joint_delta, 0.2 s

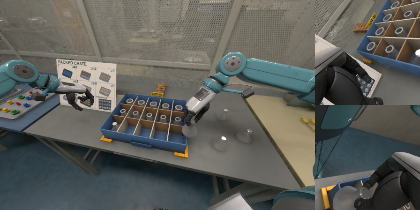R joints 103 73 -88 120 124 -72 -53, 362 -237 1031, -1 0 -100, -13 99 0, 8, tips 15 30 124, 15 62 125, 7 45 62. L joints 97 38 -83 71 103 -62 -28, 619 180 1016, 0 0 -100, -54 84 0, 20, tips 15 -22 124, 15 -71 125, 7 -43 74. Torso joints 287. Base. Head -18 41. Camera 156 -27 1350, 71 -24 -66, -31 -95 0

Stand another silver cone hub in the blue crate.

R516427473468493531508492t501512497i502487496m500500500 L501501500502500500501499t500500500i500501500m500500500 B500500500 E500500
